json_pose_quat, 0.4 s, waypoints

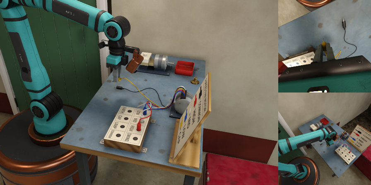R 511 -42 125, -4 0 -100, 6 100 0, 13. Camera 870 -898 650, -24 80 -54, 95 30 2
{"arm": {"position": [0.511, -0.042, 0.125], "rotation": [0.018, -0.031, -0.999, -0.001], "gripper": 0.013}}

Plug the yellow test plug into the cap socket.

{"arm": {"position": [0.550, -0.109, 0.154], "rotation": [-0.215, -0.103, -0.971, 0.022], "gripper": 0.000}}
